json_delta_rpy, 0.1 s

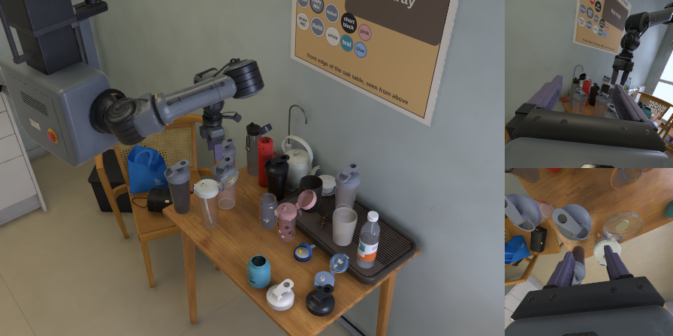R 402 -204 300, 0 0 -100, -44 -90 0, 56. L 311 147 354, 70 -69 17, -70 -71 0, 94. Base. Camera -643 -1297 1410, 59 52 -62, 65 -76 -2

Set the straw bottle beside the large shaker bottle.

{"right": {"position": {"x": -4.0, "y": -0.8, "z": 1.8}, "rotation": {"roll": 0.0, "pitch": 0.0, "yaw": 10.3}}}
